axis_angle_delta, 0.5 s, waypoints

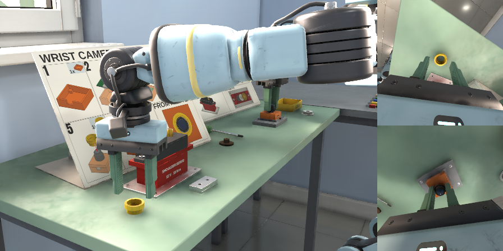R 490 28 55, 0 0 -100, -2 -100 0, 26. L 289 715 45, -1 0 -100, 87 49 0, 50. Base. Camera -238 1078 330, 70 -66 -26, -68 -73 0

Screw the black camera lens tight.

right position: 0.0 0.0 -0.1; rotation: 0.01 0.01 -1.00 63.8; gripper: 2.3
left position: 0.0 0.0 0.0
